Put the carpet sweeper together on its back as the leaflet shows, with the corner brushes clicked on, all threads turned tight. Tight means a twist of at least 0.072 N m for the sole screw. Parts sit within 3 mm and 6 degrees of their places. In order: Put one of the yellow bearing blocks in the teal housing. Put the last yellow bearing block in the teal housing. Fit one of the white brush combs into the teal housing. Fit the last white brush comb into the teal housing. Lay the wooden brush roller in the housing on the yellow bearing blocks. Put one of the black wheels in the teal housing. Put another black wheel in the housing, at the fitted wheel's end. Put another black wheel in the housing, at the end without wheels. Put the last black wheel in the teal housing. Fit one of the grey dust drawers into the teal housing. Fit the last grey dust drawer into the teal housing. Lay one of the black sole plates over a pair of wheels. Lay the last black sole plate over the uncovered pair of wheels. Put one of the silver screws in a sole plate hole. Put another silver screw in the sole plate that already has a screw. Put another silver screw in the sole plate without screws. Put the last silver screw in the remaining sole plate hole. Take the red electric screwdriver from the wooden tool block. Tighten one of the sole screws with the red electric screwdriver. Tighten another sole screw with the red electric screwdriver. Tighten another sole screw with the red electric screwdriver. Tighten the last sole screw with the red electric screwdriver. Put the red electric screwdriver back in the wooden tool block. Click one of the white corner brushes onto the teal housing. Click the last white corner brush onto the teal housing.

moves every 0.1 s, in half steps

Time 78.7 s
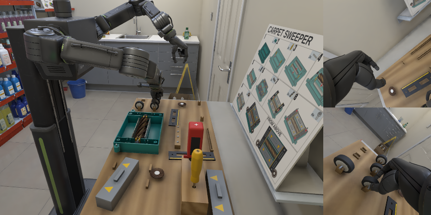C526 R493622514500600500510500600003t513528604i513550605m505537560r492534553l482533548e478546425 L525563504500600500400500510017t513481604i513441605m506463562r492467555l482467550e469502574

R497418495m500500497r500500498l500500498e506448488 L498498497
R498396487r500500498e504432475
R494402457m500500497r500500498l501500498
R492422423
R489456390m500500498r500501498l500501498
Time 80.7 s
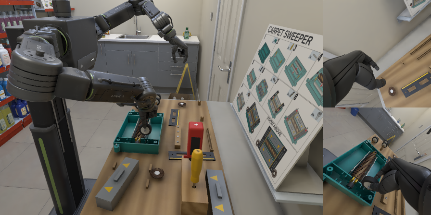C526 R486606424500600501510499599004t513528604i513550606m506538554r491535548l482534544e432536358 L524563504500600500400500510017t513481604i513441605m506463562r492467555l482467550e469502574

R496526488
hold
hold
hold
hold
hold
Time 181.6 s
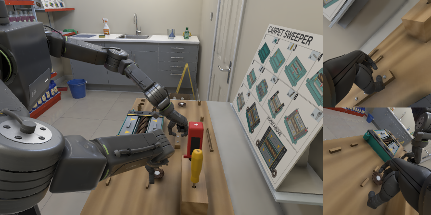C526 R493622376500600500491500600036t512506594i513573595m505537562r491534555l482533550e454546302 L520623431500600500400500510009t514476590i515445591m505464562r492466555l482467550e449558489

L498524501502500499500
L497534502
L497534502
L496528501
L497518500
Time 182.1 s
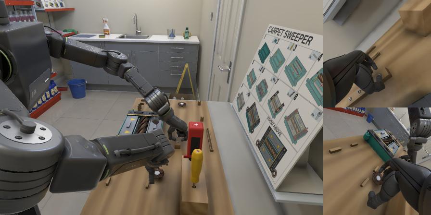C526 R493622376500600500491500600036t512506594i513573595m505537562r491534555l482533550e454546302 L520630431500600500400500510009t514476590i515445591m505464562r492466555l482467550e448562487

L497510502
L498504501
hold
hold
hold
Lt501495500i501505500
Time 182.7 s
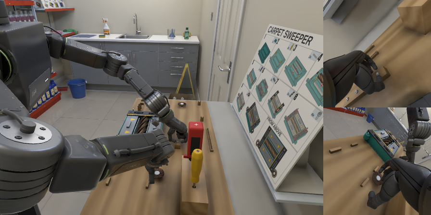C526 R493622376500600500491500600036t512506594i513573595m505537562r491534555l482533550e454546302 L520631431500600500400500510009t514476590i515445591m505464562r492466555l482467550e448563487

hold
hold
Lt500498500i500499500
Lt500503500i500501500
Lt500502499i500502499m500500499r500500499l500500499
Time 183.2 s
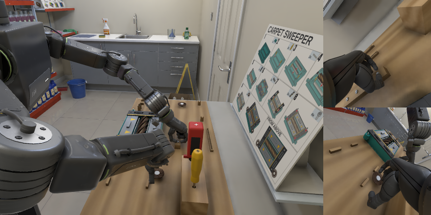C526 R493622376500600500491500600036t512506594i513573595m505537562r491534555l482533550e454546302 L520631431500600500400500510005t515473590i515447592m505464562r492466555l482467550e448563487

Lm500500498r500500498l500500498
Li500503499
Lm500500498r500500498l501500498
Lm500500498
hold
hold
hold
Lr500499499
hold
hold
hold
hold
Ll500499500
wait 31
L497498502
L497494502
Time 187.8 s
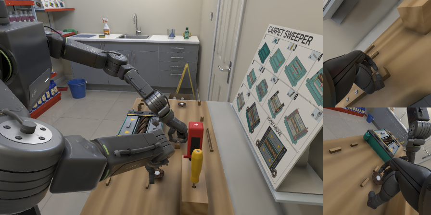C526 R493622375500600500491500600036t512506594i513573595m505537562r491534555l482533550e454546302 L520631431500600500400500510005t515474590i515448592m505463559r492465552l482466547e448563487

L497490502
L496486501t500499500
L496482501i500501500
L497478502t500499501i500501501m500500504r500501504l500501503
L493466500t500496501i501504501
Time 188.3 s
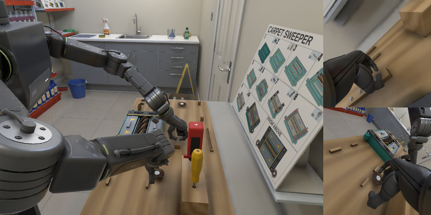C526 R493622376500600500491500600036t512506594i513573595m505537562r491534555l482533550e454546302 L520628431500600501400500510003t515473590i515451592m505464561r492466554l482467549e448561488

L487448495t500496501e505470514
L465432488t500496500i501505500e505462521
L438422478t500496500i500505499
L411432468t500496500
L393454460t500496500
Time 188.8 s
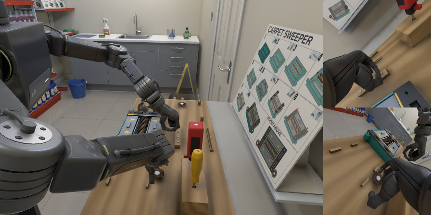C526 R493622376500600500491500600036t512506594i513573595m505537562r491534555l482533550e454546302 L509614426501600500400501510000t515467591i516457592m505464563r492466556l482467550e448555493

L401488464t500496500
L428524475t500499499i500502499m500500499r500500499e494520499
L461538486t500499498i501503498m500500498r500500498l500500498
L484530494t500499498m500500498
Lm500500498r500500498
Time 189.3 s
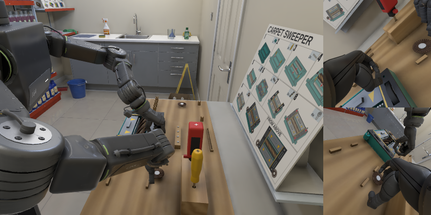C526 R493622376500600500491500600036t512506594i513573595m505537562r491534555l482533550e454546302 L497618422500600500400500510000t514467590i517457591m505464561r492466554l482467549e447558494

Lm500500498l500499499
Li500502499r500499498
hold
L506500505t500499500i500501500
L523504511t500503500i499495500m500500501r500500501
L547510521t500508501i498489500m500500502l501501502
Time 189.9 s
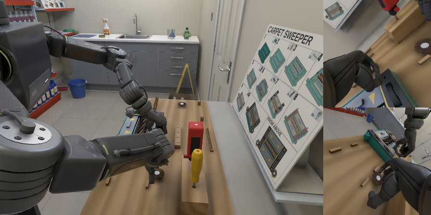C526 R493622376500600500491500600036t512506594i513573595m505537562r491534555l482533550e454546302 L500618423500600500400500510000t514468590i516455591m505464560r492466552l482466548e447558494

L570516529t500509500i498488500r500500502
L581520535m500500502e510496483
L584520536r500500502l500500501e511494480
L572516532499500498500
L552510525
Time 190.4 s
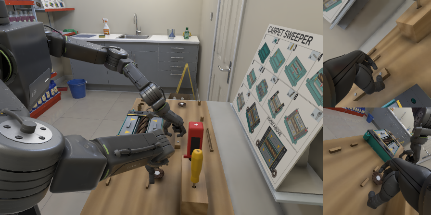C526 R493622376500600500491500600036t512506594i513573595m505537562r491534555l482533550e454546302 L517623429499600500400499510010t514476590i514445592m506464562r492466555l482467550e449558491

L530506515r500501501
hold
L502500503
hold
hold
L500510503
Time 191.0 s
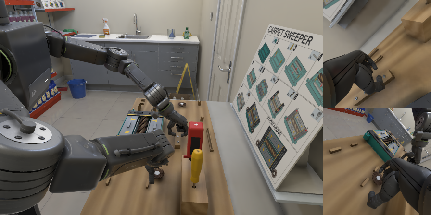C526 R493622376500600500491500600036t512506594i513573595m505537562r491534555l482533550e454546302 L520623431500600500400500510010t514476590i514444592m506464562r492467556l482467550e449558489

L502522503
L502534503
L501536502
L498530501
L498520501
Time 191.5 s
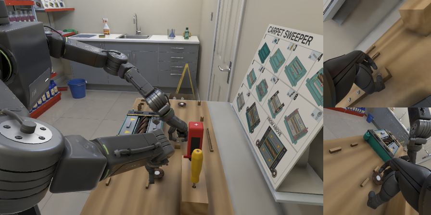C526 R493622376500600500491500600036t512506594i513573595m505537562r491534555l482533550e454546302 L521630431500600500400500510010t514476590i514444592m506464562r492467556l482467550e449561487

L496510501
hold
L497500502
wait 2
Lt500495500i500505500
hold
